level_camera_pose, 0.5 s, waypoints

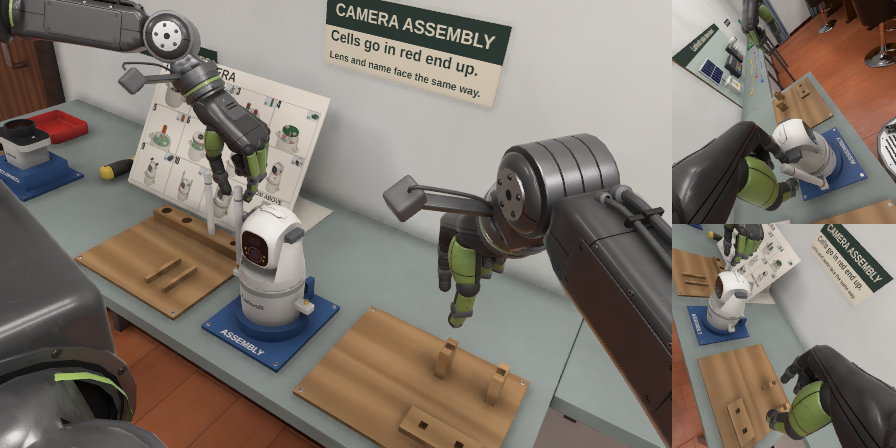R 149 371 432, 1 100 0, -3 0 100, 24, tips 15 20 125, 15 74 126, 6 44 74, -10 41 66, -21 39 59. L -116 402 679, 1 100 0, -90 1 44, 11, tips 15 -29 124, 15 -65 125, 7 -44 72, -10 -39 64, -22 -40 57. Base. Camera 608, 4 55 83, 100 -7 0
R537593358501600500497500600024t500500500i500500500m500500500r500500500l500500500 L471601420501600500410501544011t500500500i500500500m500500500r500500500l500500500 B500500500

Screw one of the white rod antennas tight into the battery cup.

L471600420501600500404501472011m500500501r500499502l500500502
